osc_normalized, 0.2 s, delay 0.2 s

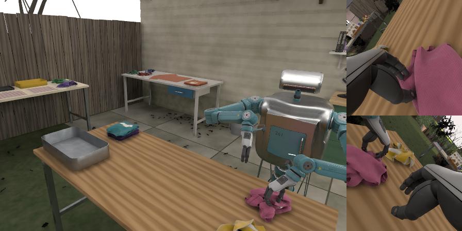R 477 -108 963, 5 2 -100, 95 30 5, 41, tips 15 19 124, 21 75 125, 4 75 125. L 582 88 861, 0 0 -100, -83 56 0, 36, tips 15 -21 124, 21 -72 125, 4 -72 125. Base. Camera 1528 270 1576, -72 -61 -34, -65 76 2

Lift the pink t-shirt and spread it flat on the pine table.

[0.000, 0.000, 0.000, 0.000, 0.000, 0.000, 0.14, 0.000, 0.000, 0.000, 0.000, 0.000, 0.000, 0.000, 0.000, 0.000, 0.000, 0.000, 0.000, 0.000, 0.000, 0.000, 0.69, 0.000, -0.033, -0.012, -0.006, 0.024, -0.006, 0.000, 0.011, -0.006, 0.000, 0.000, 0.000]
